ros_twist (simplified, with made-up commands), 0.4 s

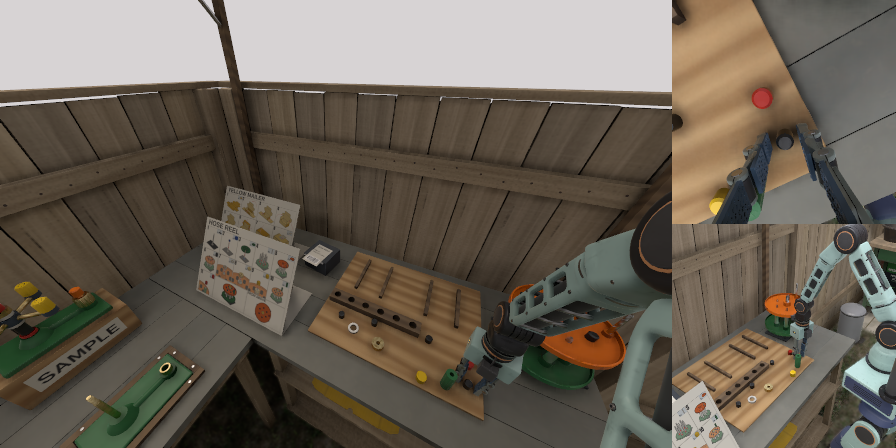R 413 73 35, 1 0 -100, -1 -100 0, 35. Base. Camera -11 191 727, 64 52 -57, 63 -77 0

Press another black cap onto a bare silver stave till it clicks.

twist: {linear: {x: -0.001, y: -0.001, z: -0.001}, angular: {x: 0.00, y: 0.00, z: 0.00}}
gripper: {position: 0.000}
cmd_vel: {linear: {x: 0.000, y: 0.000}, angular: {z: 0.000}}
